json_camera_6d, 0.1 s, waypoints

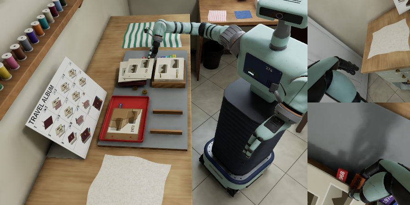R -27 -272 1356, -43 82 -37, 19 48 86, 2, tips 13 31 105, 20 45 106, 6 45 106. L 309 123 651, 8 66 75, 82 -47 32, 81, tips 13 10 103, 18 -89 104, 3 -90 105. Base. Camera 1798, -8 -66 -75
{"right": {"position": [-0.027, -0.272, 1.356], "rotation": [-0.883, -0.298, 0.362, 0.187, 0.483, 0.855], "gripper": 0.002, "thumb": [0.013, 0.031, 0.105], "index": [0.020, 0.045, 0.106], "middle": [0.006, 0.045, 0.106]}, "left": {"position": [0.309, 0.123, 0.651], "rotation": [-0.562, -0.591, 0.579, 0.823, -0.469, 0.320], "gripper": 0.081, "thumb": [0.013, 0.010, 0.103], "index": [0.018, -0.089, 0.104], "middle": [0.003, -0.090, 0.105]}, "base": [0.000, 0.000, 0.000]}

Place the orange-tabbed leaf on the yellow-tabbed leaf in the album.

{"right": {"position": [-0.028, -0.273, 1.356], "rotation": [-0.884, -0.299, 0.358, 0.179, 0.491, 0.852], "gripper": 0.000, "thumb": [0.023, 0.080, 0.062], "index": [0.013, 0.020, 0.089], "middle": [0.002, 0.019, 0.086]}, "left": {"position": [0.309, 0.123, 0.651], "rotation": [-0.561, -0.592, 0.579, 0.824, -0.467, 0.321], "gripper": 0.081, "thumb": [0.013, 0.010, 0.103], "index": [0.018, -0.089, 0.104], "middle": [0.003, -0.090, 0.105]}, "base": [0.000, 0.000, 0.000]}
